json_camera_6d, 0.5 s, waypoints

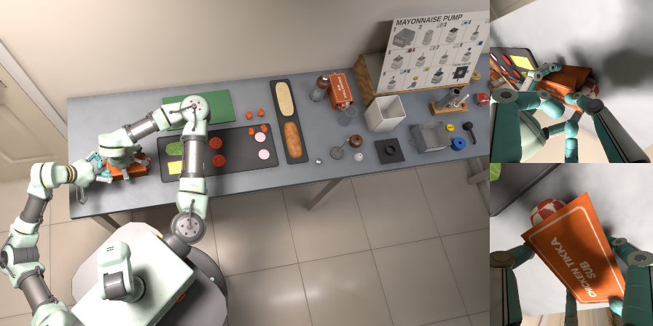R -441 -2 1395, -12 23 97, -74 63 -24, 98, tips 0 -56 147, 52 30 146, -48 27 146. L -492 32 1338, 44 -3 90, -70 61 37, 12, tips 0 -4 145, 16 -10 108, -17 -9 108. Base. Camera 1374, 9 -35 -93
{"right": {"position": [-0.441, -0.002, 1.395], "rotation": [0.662, 0.743, -0.095, -0.740, 0.629, -0.237], "gripper": 0.098, "thumb": [0.000, -0.056, 0.147], "index": [0.052, 0.030, 0.146], "middle": [-0.048, 0.027, 0.146]}, "left": {"position": [-0.492, 0.032, 1.338], "rotation": [0.559, 0.791, -0.249, -0.702, 0.611, 0.365], "gripper": 0.012, "thumb": [0.000, -0.004, 0.145], "index": [0.016, -0.010, 0.108], "middle": [-0.017, -0.009, 0.108]}, "base": [0.000, 0.000, 0.000]}

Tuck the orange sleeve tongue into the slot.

{"right": {"position": [-0.441, -0.003, 1.394], "rotation": [0.667, 0.733, -0.132, -0.737, 0.623, -0.263], "gripper": 0.098, "thumb": [0.000, -0.056, 0.147], "index": [0.051, 0.029, 0.147], "middle": [-0.049, 0.028, 0.146]}, "left": {"position": [-0.492, 0.033, 1.345], "rotation": [0.559, 0.791, -0.249, -0.703, 0.612, 0.364], "gripper": 0.012, "thumb": [0.000, 0.005, 0.149], "index": [0.016, -0.010, 0.108], "middle": [-0.016, -0.009, 0.109]}, "base": [0.000, 0.000, 0.000]}
